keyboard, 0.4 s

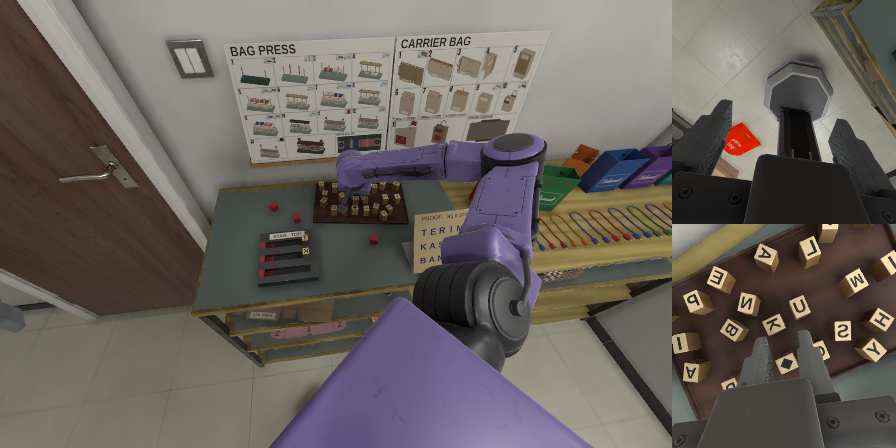R 71 597 610, 16 88 45, 97 -4 -26, 27. L -394 280 57, 0 100 0, 69 0 72, 94. Head -46 51. Camera 687, 0 78 63, 100 0 0

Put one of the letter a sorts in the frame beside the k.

R> d58 f8 w51 i11 e6 j1
